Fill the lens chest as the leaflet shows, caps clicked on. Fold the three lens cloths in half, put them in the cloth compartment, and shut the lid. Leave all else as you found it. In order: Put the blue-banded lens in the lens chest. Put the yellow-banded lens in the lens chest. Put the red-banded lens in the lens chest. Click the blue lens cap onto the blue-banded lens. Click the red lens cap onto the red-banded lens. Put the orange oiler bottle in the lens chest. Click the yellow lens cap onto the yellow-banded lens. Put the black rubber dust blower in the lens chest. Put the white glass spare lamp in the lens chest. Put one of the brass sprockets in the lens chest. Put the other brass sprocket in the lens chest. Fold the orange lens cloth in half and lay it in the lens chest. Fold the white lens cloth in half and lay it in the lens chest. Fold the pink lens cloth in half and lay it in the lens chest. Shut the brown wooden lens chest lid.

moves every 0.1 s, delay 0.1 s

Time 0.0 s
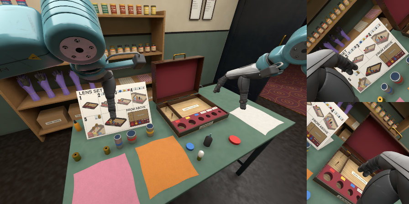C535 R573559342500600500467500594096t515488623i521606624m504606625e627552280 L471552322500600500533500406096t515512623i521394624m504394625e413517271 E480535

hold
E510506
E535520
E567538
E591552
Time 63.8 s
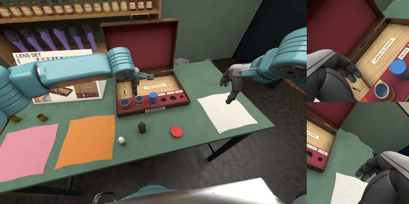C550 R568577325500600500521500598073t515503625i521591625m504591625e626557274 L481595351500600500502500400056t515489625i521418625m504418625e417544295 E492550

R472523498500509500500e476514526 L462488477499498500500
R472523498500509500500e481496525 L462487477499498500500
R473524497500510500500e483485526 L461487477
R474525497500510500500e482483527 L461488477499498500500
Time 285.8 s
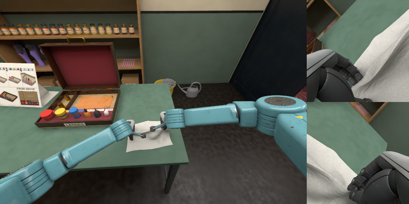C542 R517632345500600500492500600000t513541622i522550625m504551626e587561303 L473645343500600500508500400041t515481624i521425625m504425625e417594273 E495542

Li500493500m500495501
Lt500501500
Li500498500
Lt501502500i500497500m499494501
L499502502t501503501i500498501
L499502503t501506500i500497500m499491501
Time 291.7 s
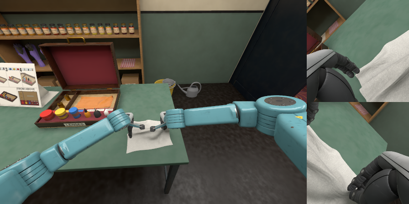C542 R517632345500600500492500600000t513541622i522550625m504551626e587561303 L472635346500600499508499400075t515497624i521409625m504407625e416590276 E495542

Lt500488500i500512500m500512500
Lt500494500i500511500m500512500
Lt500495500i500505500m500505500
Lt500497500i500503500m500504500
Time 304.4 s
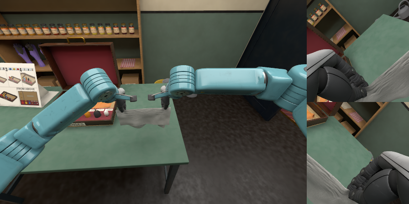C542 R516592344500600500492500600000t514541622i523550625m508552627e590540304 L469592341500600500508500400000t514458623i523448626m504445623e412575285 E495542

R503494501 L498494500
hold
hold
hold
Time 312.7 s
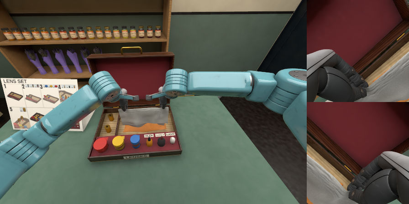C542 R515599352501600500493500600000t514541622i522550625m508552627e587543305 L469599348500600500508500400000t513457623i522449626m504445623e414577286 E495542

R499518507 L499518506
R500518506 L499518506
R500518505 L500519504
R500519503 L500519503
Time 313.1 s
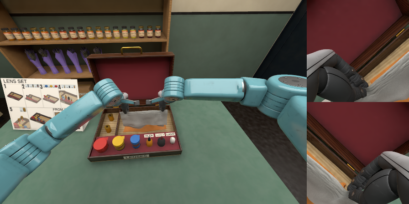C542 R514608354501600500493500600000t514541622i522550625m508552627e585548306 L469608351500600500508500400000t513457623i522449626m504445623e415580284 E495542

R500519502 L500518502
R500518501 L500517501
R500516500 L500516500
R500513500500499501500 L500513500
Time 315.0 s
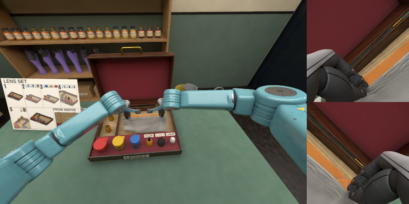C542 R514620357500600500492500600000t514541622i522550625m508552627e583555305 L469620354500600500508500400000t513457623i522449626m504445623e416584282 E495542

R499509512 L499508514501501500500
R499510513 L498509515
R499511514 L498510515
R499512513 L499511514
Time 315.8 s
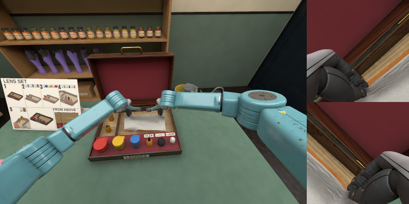C542 R513629368501600500493500600000t514541622i522550625m508552627e575559306 L468629366500600500507500400000t513457623i522449626m504445623e422583285 E495542

R500505504 L499505505
R499503503 L499504503
R500502502
hold
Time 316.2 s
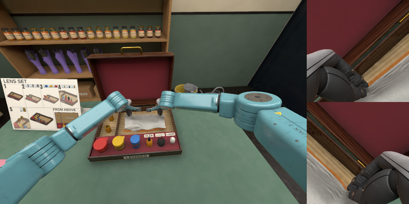C542 R513631369501600500493500600000t514541622i522550625m508552627e574560306 L468630367500600501507501400000t513457623i522449626m504445623e424583285 E495542

hold
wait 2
R500498499 L500499499
R501496498 L500497498
R501494496 L500494495
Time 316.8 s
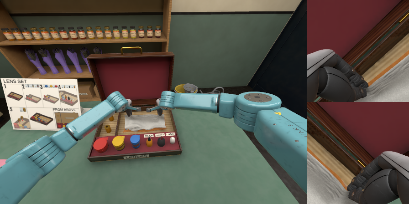C542 R513631369501600500493500600000t514541622i522550625m508552627e574560306 L468630367500600501507501400000t513457623i522449626m504445623e424583285 E495542

R501492494 L500492493
R501488491 L500489490499499499500
R501485490499499501500 L501487488
R501482489 L501484486
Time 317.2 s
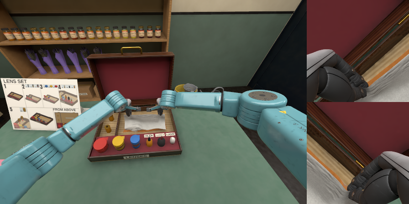C542 R514627366500600501493499600000t514541622i522550625m508552627e578558306 L468626364501600500508500400000t513457623i522449626m504445623e421583284 E495542

R501481487 L501483485
R502481486 L501482485e490496499
R502481487 L501482485e491495500
R502481487 L501481486
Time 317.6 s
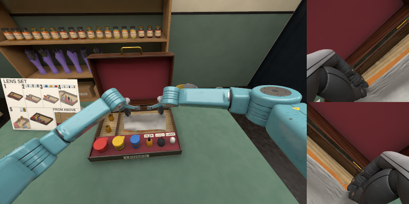C542 R514620361499600500492500600000t514541622i522550625m508552627e581554306 L468620358501600500508500400000t513457623i522449626m504445623e417583283 E495542

R501481487 L501481487
R501481486 L501481487
R501482485 L501482486
R502483485 L501483484
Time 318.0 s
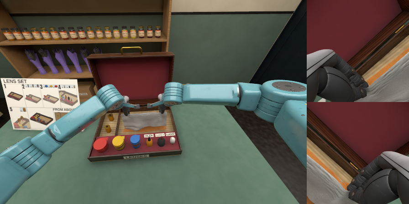C542 R514612356499600500492500600000t514541622i522550625m508552627e585550306 L469612352501600500508500400000t513457623i522449626m504445623e415581283 E495542

R502484485 L501484484
R501485485 L501485485
R501487485 L501486485
R501489487 L501489487
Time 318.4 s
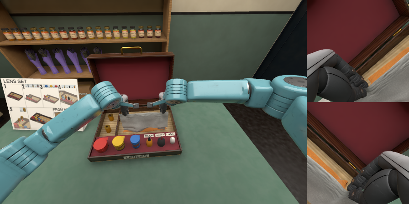C542 R515605349499600500492500600000t514541622i522550625m508552627e588547305 L469605346501600500508500400000t513457623i522449626m504445623e413580283 E495542

R501491490 L501492490
R501495494 L500494494
R501497497 L500496497
R500499498
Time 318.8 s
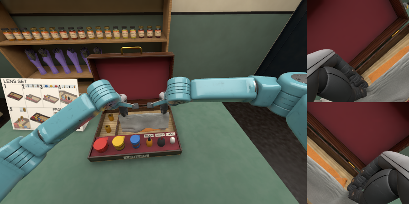C542 R515601345499600500492500600000t514541622i522550625m508552627e589545304 L469601342501600500508500400000t513457623i522449626m504445623e412580283 E495542

hold
hold
hold
hold
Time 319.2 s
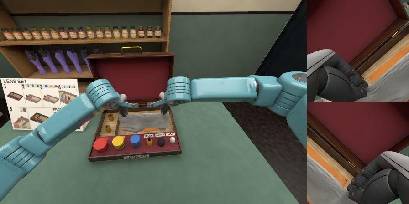C542 R515601344500600500492500600000t514541622i522550625m508552627e589545304 L470601341501600500508500400000t513457623i522449626m504445623e412580283 E495542

hold
hold
hold
hold
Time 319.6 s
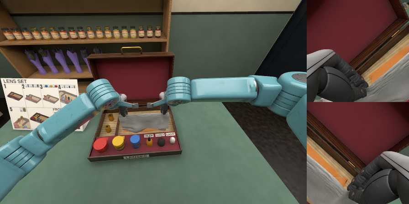C542 R515601344500600500492500600000t514541622i522550625m508552627e589545304 L470601341501600500508500400000t513457623i522449626m504445623e412580283 E495542

hold
hold
hold
hold
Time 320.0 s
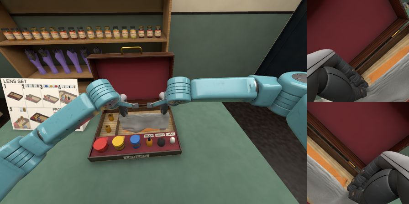C542 R515601344500600500492500600000t514541622i522550625m508552627e589545304 L470601341501600500508500400000t513457623i522449626m504445623e412580283 E495542

hold
hold
hold
hold
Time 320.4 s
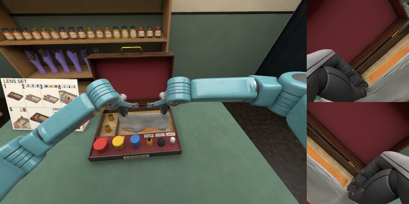C542 R515601344500600500492500600000t514541622i522550625m508552627e589545304 L470601341501600500508500400000t513457623i522449626m504445623e412580283 E495542

hold
hold
hold
hold
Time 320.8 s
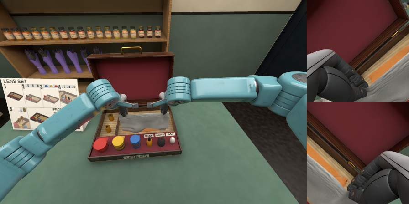C542 R515601344500600500492500600000t514541622i522550625m508552627e589545304 L470601341501600500508500400000t513457623i522449626m504445623e412580283 E495542

hold
hold
R501501500 L500501499
R501503500 L500503499
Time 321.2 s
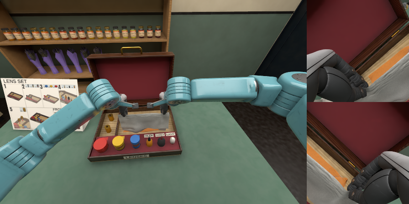C542 R515601344500600500492500600000t514541622i522550625m508552627e589545304 L470601341501600500508500400000t513457623i522449626m504445623e412580283 E495542

R500506500 L500506499
R500508500 L500509500
R500511501 L499511501500500501500
R500513503 L499513502
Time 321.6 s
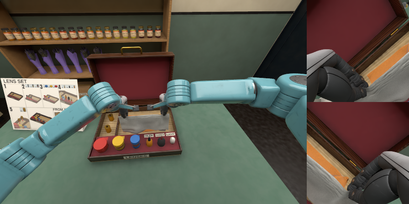C542 R515604344500600500492500600000t514541622i522550625m508552627e589546304 L470604341500600500508500400000t513457623i522449626m504445623e412581282 E495542

R499513506 L499513505
R499512509 L499513509
R499511513 L499512513e501499501
R499511515 L499510515
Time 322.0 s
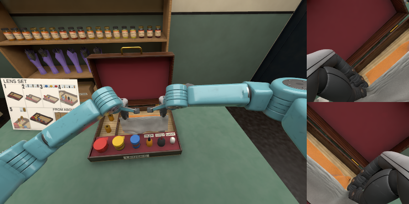C542 R515609348500600500492500600000t514541622i522550625m508552627e588549305 L469610345500600500508500400000t513457623i522449626m504445623e413582281 E495542

R499510516 L499509516
R499509516 L499510516
R499509516 L498509516
R499509516 L498508516
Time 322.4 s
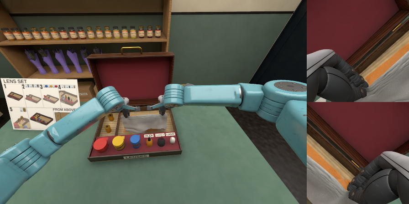C542 R514613355500600499492500600000t514541622i522550625m508552627e585551305 L469614351500600499508499400000t513457623i522449626m504445623e415582282 E495542

R499508516 L498508515
R499507514 L499507514
R499506511 L499506512
R499505509 L499505509
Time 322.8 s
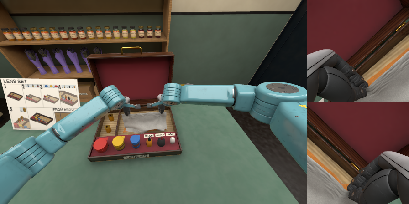C542 R514616360500600499492501600000t514541622i522550625m508552627e582552306 L468616357500600499508500400000t513457623i522449626m504445623e417582283 E495542

R500503506501500499500 L499503506
R500501504 L499502503
hold
hold
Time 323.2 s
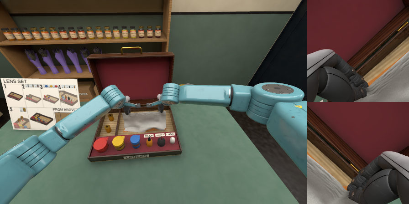C542 R514617363501600500492500600000t514541622i522550625m508552627e581553306 L468618359500600500508500400000t513457623i522449626m504445623e418582284 E495542

L500500500
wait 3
R500501500 L500501500
R500503500 L500502500
R500505500 L500505500
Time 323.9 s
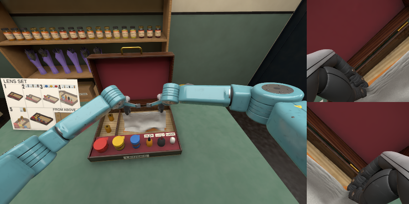C542 R514618363500600500492500600000t514541622i522550625m508552627e580553306 L468618359500600500508500400000t513457623i522449626m504445623e418582284 E495542

R500506499 L500507500
R500509499499500501500 L500509500
R500511500 L500511500
R500513501 L500512502
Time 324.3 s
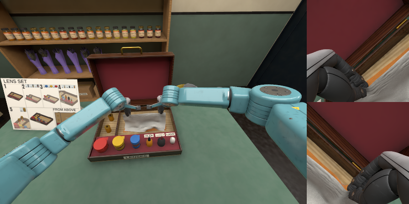C542 R514621363500600499493501600000t514541622i522550625m508552627e580555306 L468622359500600500508500400000t513457623i522449626m504445623e418583283 E495542

R500513502 L499513504
R500513504 L499513506501500500500
R500513505 L499513507
R500513506 L499512508
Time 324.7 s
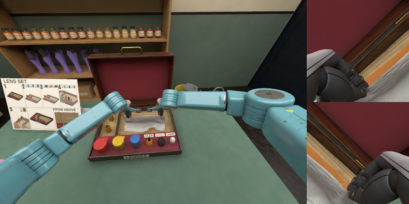C542 R514627364500600499492501600000t514541622i522550625m508552627e578558306 L468627361500600500508500400000t513457623i522449626m504445623e420585283 E495542

R500512506 L499512509
R499512505 L499511509
R499511505 L499510508
R500509505 L500508506
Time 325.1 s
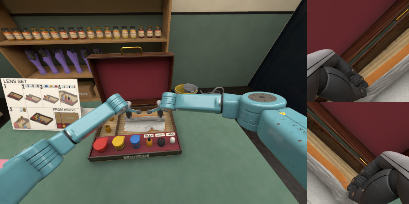C542 R513632366500600499492501600000t514541622i522550625m508552627e576560306 L468631365500600500508500400000t513457623i522449626m504445623e422585283 E495542

R500506504 L500506504
R500504502 L499504503
R500503501 L499503502
hold
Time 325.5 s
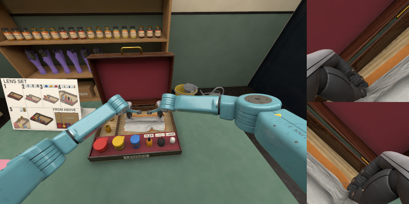C542 R513634367500600499492501600000t514541622i522550625m508552627e575562306 L468634366500600500508500400000t513457623i522449626m504445623e424585284 E495542

hold
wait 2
R500500501 L500500501
hold
R500501502501500500500 L500501503501500500500
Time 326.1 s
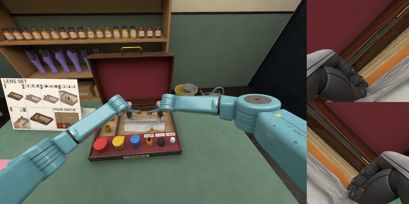C542 R513634368500600499492500600000t514541622i522550625m508552627e574562306 L468634366500600501508501400000t513457623i522449626m504445623e424585284 E495542

R500502504 L499502504
R500502505502500500500 L499502505501500500500
R500502505 L500502505502500500500
R500502505 L500502505502500500500
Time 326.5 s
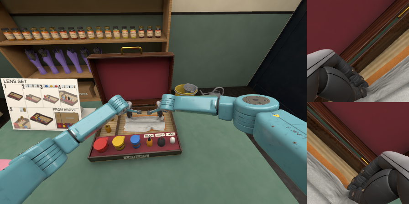C542 R513635369499600501492499600000t514541622i522550625m508552627e574562306 L468635368500600502508502400000t513457623i522449626m504445623e425585284 E495542

R499502505502500500500 L499503505502500500500
R499502505 L499503505502500500500
R500502505502500500500 L499503505502500500500
R500502505 L500503505502500500500
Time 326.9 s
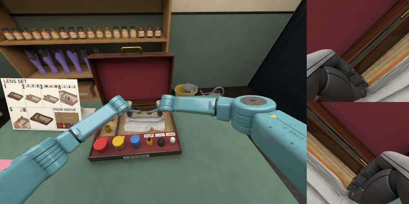C542 R513636372499600504493496600000t514541622i522550625m508552627e572563306 L467636371500600505508505400000t513457623i522449626m504445623e426585284 E495542

R500503504502500500500 L500503505502500500500
R500503504 L500503504502500501500
R500503504502500500500 L500503504502500501500
R500503504 L499503505502500500500
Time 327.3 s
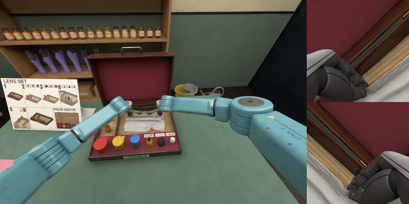C542 R513637373499600506493494600000t514541622i522550625m508552627e571564306 L467637372499600507507507401000t513457623i522449626m504445623e427585285 E495542

R499504504501500500500 L499504505502500500500
R499504504502500500500 L499504504502500500500
R500504504 L499504504502500500500
R500503504502500500500 L500503504503500500500
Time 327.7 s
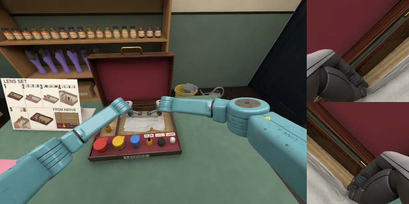C542 R513638375499600508493492599000t514541622i522550625m508552627e569566305 L467639375499599510507510401000t513457623i522449626m504445623e429586285 E495542

R500503504502500500500 L500503504
R500503503 L500503503502500500500
R500502502501500500500 L500502503
R500501501
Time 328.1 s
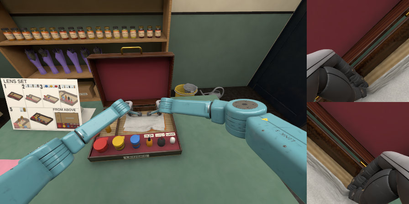C542 R513639377499599510493490599000t514541622i522550625m508552627e568566305 L467640376499599514507514401000t513458623i522449626m504445623e430586285 E495542

hold
hold
R500500499 L499499499
R500498498 L499498498e495497501
R501496496499500500500 L500496496499500500500e494497501
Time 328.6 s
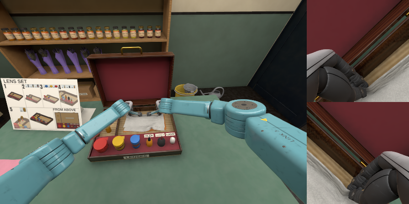C542 R513640377499599511493489599000t514541622i522550625m508552627e568567305 L467640376499599514507514401000t513458623i522449626m504445623e429586285 E495542

R501494494 L500493495498500500500
R501491492498500500500 L500491492498500500500
R501488490 L500488490498500500500
R501487488498500500500 L501487488497500500500
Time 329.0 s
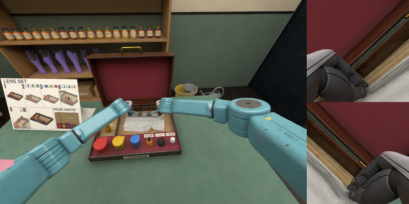C542 R513636374499600509493491599000t514541622i522550625m508552627e572564305 L467636374499599512507512401000t513457623i522449626m504445623e426585284 E495542

R502487486498500500500 L501486487497500500500
R501486486497500500500 L501485487497500500500
R501486487497500499500 L500485487497500500500
R501485488497500499500 L500484487496500500500
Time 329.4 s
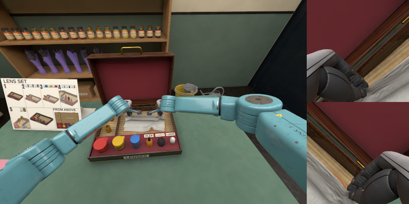C542 R513631369499600506493494600000t514541622i522550625m508552627e576561306 L468631369499600508507508401000t513457623i522449626m504445623e423585284 E495542

R502485488 L501485487496500500500
R501485488498500500500 L501485488497500500500
R501485488497500500500 L501485488497500500500
R501485488497500500500 L501485487497500500500
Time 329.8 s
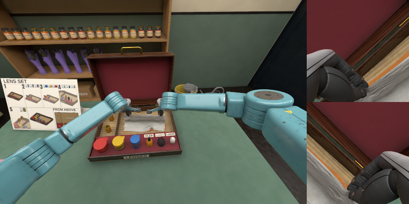C542 R514625363500600503493497600000t514541622i522550625m508552627e579558306 L468625363499600503507503400000t513457623i522449626m504445623e420584283 E495542

R501486487 L501486486497500499500
R502488486 L501488486
R501489487 L501490487
R501492489 L501493489
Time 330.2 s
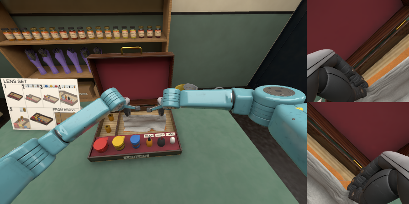C542 R514619358500600501493499600000t514541622i522550625m508552627e583554306 L468619357500600500507500400000t513457623i522449626m504445623e417583283 E495542

R501494492 L500494491
R500496494499500500500 L500496494
R500497497 L500497496
hold
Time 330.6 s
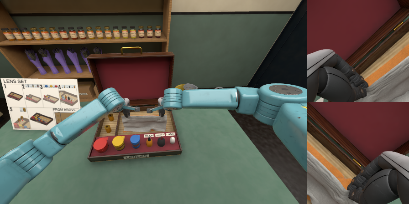C542 R514617354500600500493500600000t514541622i522550625m508552627e585553305 L469616353500600500507500400000t513457623i522449626m504445623e415583282 E495542

hold
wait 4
L500501501
R500501500 L500502501e499497502
R500503501 L500504502
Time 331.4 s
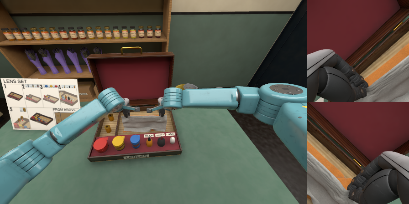C542 R514616354500600500493500600000t514541622i522550625m508552627e585553305 L469616353500600500507500400000t513457623i522449626m504445623e415583282 E495542

R500504503 L500505503
R500505504 L500507505
R500506505 L500507506
R500506506 L500506508
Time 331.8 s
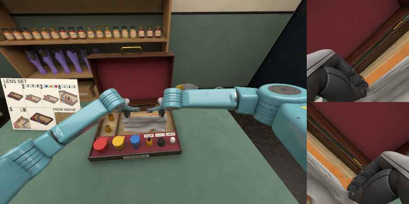C542 R514618355500600500493500600000t514541622i522550625m508552627e584553305 L469618354500600500507500400000t513457623i522449626m504445623e416583282 E495542

R500505506500499500500 L499504510
R500505505 L499503509
R500504504 L499502507
R500503503 L499501505
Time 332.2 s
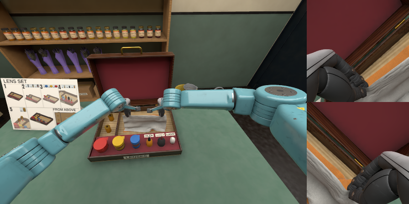C542 R514620357500600500492500600000t514541622i522550625m508552627e583555306 L468620358500600500507500400000t513457623i522449626m504445623e418583283 E495542

L500500503
L500500502
hold
hold
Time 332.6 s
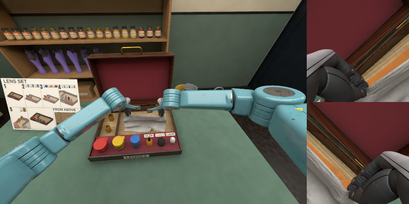C542 R514621358500600500492500600000t514541622i522550625m508552627e582555306 L468621359500600500507500400000t513457623i522449626m504445623e418582284 E495542

hold
L500500499
R501499499 L500499498500500501500
R501498498 L500498496
R500497498 L500496495
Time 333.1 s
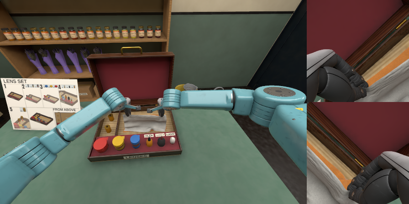C542 R514620358500600500492500600000t514541622i522550625m508552627e583555305 L469620359500600500507500400000t513457623i522449626m504445623e418583284 E495542

R500495497 L499495493
R501494496 L500494492
R501494494500501499500 L500494490
R501495493 L500494489
